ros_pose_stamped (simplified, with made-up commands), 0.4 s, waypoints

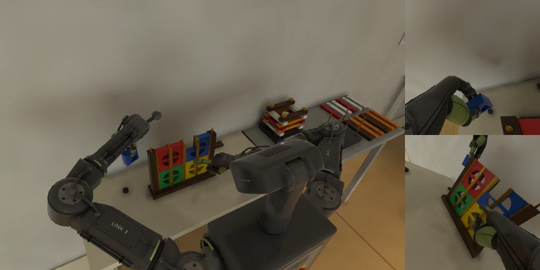R 423 -103 859, 22 15 -96, 79 56 27, 0, tips 28 83 87, 27 143 97, 5 40 64, -10 37 58, -21 38 54. L 564 202 1003, 2 -4 -100, -93 -37 0, 18, tips 15 -30 124, 24 -63 125, 7 -63 126, -10 -42 56, -22 -42 51. Base. Camera -190 346 1736, 64 -40 -66, -49 -87 5
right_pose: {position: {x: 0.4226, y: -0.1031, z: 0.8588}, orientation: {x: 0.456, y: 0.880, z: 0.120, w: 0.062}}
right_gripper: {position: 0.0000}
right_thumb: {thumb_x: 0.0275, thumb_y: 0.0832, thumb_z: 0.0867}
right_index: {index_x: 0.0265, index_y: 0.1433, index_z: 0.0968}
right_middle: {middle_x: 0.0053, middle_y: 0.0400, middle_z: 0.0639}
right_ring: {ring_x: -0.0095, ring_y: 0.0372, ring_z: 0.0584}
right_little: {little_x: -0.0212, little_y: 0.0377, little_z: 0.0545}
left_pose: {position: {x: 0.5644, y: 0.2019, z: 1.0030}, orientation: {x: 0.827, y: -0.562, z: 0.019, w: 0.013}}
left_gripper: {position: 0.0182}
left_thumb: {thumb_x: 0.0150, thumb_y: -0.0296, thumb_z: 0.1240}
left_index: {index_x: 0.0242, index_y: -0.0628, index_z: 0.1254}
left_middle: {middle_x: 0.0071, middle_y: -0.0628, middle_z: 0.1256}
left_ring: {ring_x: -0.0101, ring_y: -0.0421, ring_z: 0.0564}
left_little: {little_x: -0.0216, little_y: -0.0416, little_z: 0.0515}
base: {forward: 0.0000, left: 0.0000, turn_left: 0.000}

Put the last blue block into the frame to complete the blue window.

right_pose: {position: {x: 0.4225, y: -0.1033, z: 0.8590}, orientation: {x: 0.456, y: 0.880, z: 0.121, w: 0.062}}
right_thumb: {thumb_x: 0.0275, thumb_y: 0.0833, thumb_z: 0.0876}
right_index: {index_x: 0.0266, index_y: 0.1439, index_z: 0.0966}
right_middle: {middle_x: 0.0053, middle_y: 0.0396, middle_z: 0.0641}
right_ring: {ring_x: -0.0097, ring_y: 0.0380, ring_z: 0.0589}
right_little: {little_x: -0.0212, little_y: 0.0376, little_z: 0.0547}
left_pose: {position: {x: 0.5651, y: 0.1188, z: 1.0589}, orientation: {x: 0.785, y: -0.618, z: 0.029, w: 0.023}}
left_gripper: {position: 0.0035}
left_thumb: {thumb_x: 0.0180, thumb_y: -0.0546, thumb_z: 0.1150}
left_index: {index_x: 0.0222, index_y: -0.0508, index_z: 0.1214}
left_middle: {middle_x: 0.0058, middle_y: -0.0481, middle_z: 0.1192}
left_ring: {ring_x: -0.0101, ring_y: -0.0431, ring_z: 0.0554}
left_little: {little_x: -0.0216, little_y: -0.0416, little_z: 0.0505}
